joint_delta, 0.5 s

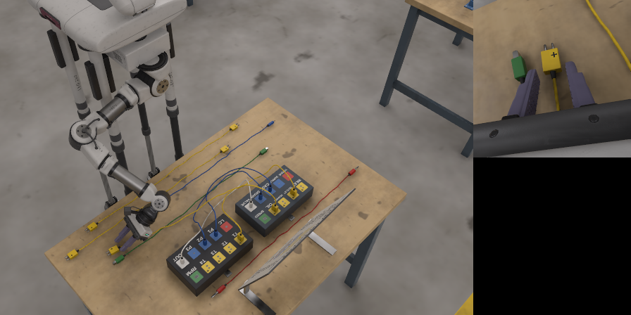R joints 88 90 -118 107 -143 97 130, 566 -455 23, -14 -80 -58, -98 18 -1, 34. Torso joints 672. Base. Camera 1511 -815 1649, -45 45 -77, 70 71 1

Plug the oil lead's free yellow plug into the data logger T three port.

R505505500497498492493500 B500500500
